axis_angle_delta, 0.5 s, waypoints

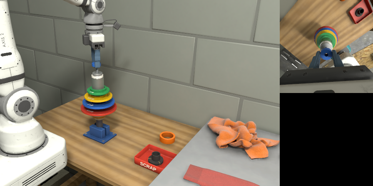R 382 -56 334, 0 0 -100, -56 -83 0, 34. Camera -396 -773 643, 77 50 -38, 55 -83 2

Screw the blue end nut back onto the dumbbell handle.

position: 0.0 0.0 -0.6; rotation: -0.01 -0.77 -0.64 0.1; gripper: 0.0
